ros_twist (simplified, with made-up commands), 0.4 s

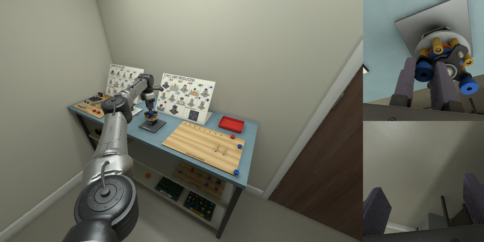R 377 -427 292, 0 0 -100, 0 -100 0, 94. L 46 916 134, 0 0 -100, 40 -92 0, 23. Base. Head 84 35. Camera 169 87 583, 9 81 -57, 99 -10 0

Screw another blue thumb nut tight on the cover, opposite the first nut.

right_twist: {linear: {x: 0.000, y: 0.000, z: 0.000}, angular: {x: 0.00, y: 0.00, z: 0.00}}
right_gripper: {position: 0.094}
left_twist: {linear: {x: -0.001, y: 0.002, z: 0.000}, angular: {x: -0.01, y: -0.01, z: -2.26}}
left_gripper: {position: 0.020}
cmd_vel: {linear: {x: 0.000, y: 0.000}, angular: {z: 0.000}}
head: {pan: 0.00, tilt: 0.00}
